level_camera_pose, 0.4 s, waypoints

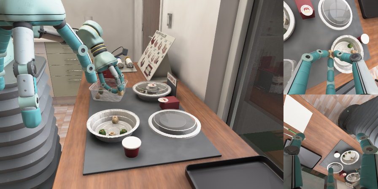R -143 112 266, 0 100 0, -29 0 96, 142, tips 0 -82 147, 71 41 147, -71 41 147. L -87 296 715, 46 84 -28, 36 -46 -81, 16, tips 0 17 146, 14 -8 146, -13 -8 146. Base. Camera 425, 1 41 91, 100 -2 0
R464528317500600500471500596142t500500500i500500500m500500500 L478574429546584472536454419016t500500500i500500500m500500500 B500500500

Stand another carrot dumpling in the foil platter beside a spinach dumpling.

R464528316500600500471500596142 L485581403552583480550452428001t500499500i498501499m502501499
